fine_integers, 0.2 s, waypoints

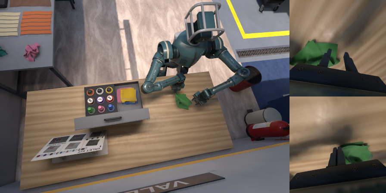R 296 -108 50, 23 0 -97, 0 100 0, 2. L 427 39 77, 0 0 -100, 92 39 0, 40. Base. Camera 678 -597 1287, -29 16 -94, 20 98 10
29552,-10763,4981,7,29124,-13,228,42715,3905,7664,-17352,-26186,-58,4020,0,0,0

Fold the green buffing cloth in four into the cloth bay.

29522,-10698,4983,8,29123,-13,305,42719,3882,7569,-17297,-26229,-16,4020,-11,-2,0
